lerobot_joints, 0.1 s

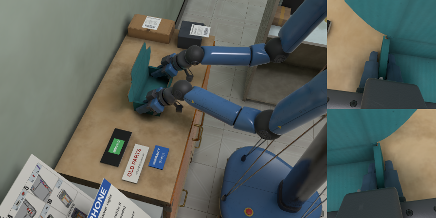R joints -16 13 79 -18 -48 21, 663 -99 28, 73 -2 -68, 1 -100 5, 14. L joints -16 14 78 -18 -49 21, 666 103 28, 72 4 -69, 0 -100 -5, 15. Torso joints 786. Base. Camera 379 818 1040, 16 -58 -80, -96 -27 1
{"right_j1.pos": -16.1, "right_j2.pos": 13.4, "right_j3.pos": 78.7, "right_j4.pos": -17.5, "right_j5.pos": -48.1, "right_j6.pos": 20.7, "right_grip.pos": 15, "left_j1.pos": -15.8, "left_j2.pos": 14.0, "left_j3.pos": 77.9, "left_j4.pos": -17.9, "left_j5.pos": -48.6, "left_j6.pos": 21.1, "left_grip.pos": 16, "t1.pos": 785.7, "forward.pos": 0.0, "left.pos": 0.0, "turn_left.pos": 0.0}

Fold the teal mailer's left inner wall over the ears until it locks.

{"right_j1.pos": -16.3, "right_j2.pos": 13.5, "right_j3.pos": 77.4, "right_j4.pos": -19.1, "right_j5.pos": -46.9, "right_j6.pos": 22.0, "right_grip.pos": 40, "left_j1.pos": -15.7, "left_j2.pos": 13.9, "left_j3.pos": 77.3, "left_j4.pos": -18.7, "left_j5.pos": -47.4, "left_j6.pos": 21.6, "left_grip.pos": 41, "t1.pos": 785.4, "forward.pos": 0.0, "left.pos": 0.1, "turn_left.pos": 0.0}
